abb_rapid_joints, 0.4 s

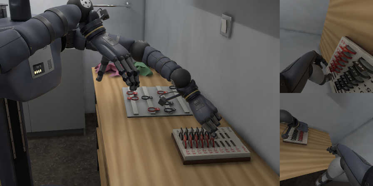R joints 107 40 -76 116 -104 97 -107, 495 -119 313, 0 0 -100, 100 0 0, 96, tips 15 -12 123, 21 106 124, 4 106 125, -13 107 122, -28 104 102. L joints 76 27 -83 70 54 -40 -18, 750 117 84, 52 28 -81, -49 87 -2, 17, tips 14 -25 124, 15 -69 126, 7 -44 73, -10 -39 63, -22 -40 56. Torso joints 638. Base. Camera 873 -847 627, -36 85 -39, 92 40 3
T_ROB_R: MoveAbsJ [106.6,40.3,-76.5,115.9,-104.0,96.6,-107.1], vmax, fine, tool0;
T_ROB_R: g_MoveTo 96.0;
T_ROB_R: Set_thumb [14.9,-12.0,123.1];
T_ROB_R: Set_index [21.1,105.6,124.2];
T_ROB_R: Set_middle [4.0,106.3,125.3];
T_ROB_R: Set_ring [-12.5,106.7,121.6];
T_ROB_R: Set_little [-28.1,104.4,102.2];
T_ROB_L: MoveAbsJ [76.5,26.6,-82.7,69.7,54.3,-40.3,-18.1], vmax, fine, tool0;
T_ROB_L: g_MoveTo 16.6;
T_ROB_L: Set_thumb [14.4,-24.9,124.4];
T_ROB_L: Set_index [15.4,-69.5,125.6];
T_ROB_L: Set_middle [6.7,-43.6,72.6];
T_ROB_L: Set_ring [-9.7,-39.2,63.2];
T_ROB_L: Set_little [-21.6,-39.6,56.0];
Set_torso [637.8];
Set_base [0.0,0.0,0.0];

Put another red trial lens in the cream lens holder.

T_ROB_R: MoveAbsJ [106.6,40.2,-76.5,115.8,-104.0,96.7,-107.1], vmax, fine, tool0;
T_ROB_L: MoveAbsJ [79.0,34.7,-80.7,84.6,53.3,-47.8,-13.1], vmax, fine, tool0;
T_ROB_L: Set_thumb [14.7,-25.6,124.5];
T_ROB_L: Set_index [15.4,-68.9,125.6];
T_ROB_L: Set_middle [6.2,-43.6,73.6];
T_ROB_L: Set_ring [-9.7,-40.2,65.2];
T_ROB_L: Set_little [-21.6,-39.5,58.4];
